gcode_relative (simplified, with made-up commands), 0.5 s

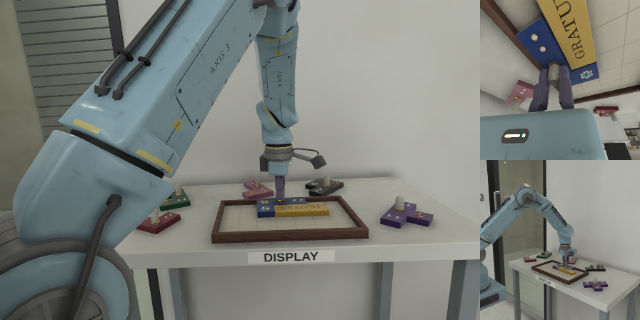R 517 -229 44, 0 0 -100, -97 24 0, 16. Camera -127 -174 284, 97 5 -23, 4 -100 -6

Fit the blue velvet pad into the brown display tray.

G91 G1 X0.1 Y0.1 Z-0.3 A0.0 B0.0 C0.0 S30.6
